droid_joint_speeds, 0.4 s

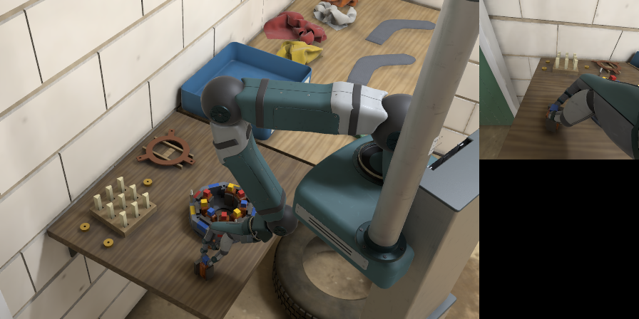R joints -37 86 125 -81 50, 329 249 70, 1 59 -81, 100 -1 0, 3, tips 15 33 125, 16 59 126, 6 44 71. Torso joints 903. Base. Camera -327 785 1214, 53 -50 -68, -66 -75 5

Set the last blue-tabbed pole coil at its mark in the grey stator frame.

[0.01, -0.04, 0.03, 0.00, 0.00, 1.00, 0.000, 0.000, 0.000, 0.000, 0.000, 0.000, 0.000, 0.001, -0.008, 0.000, 0.000, 0.000, 0.000]
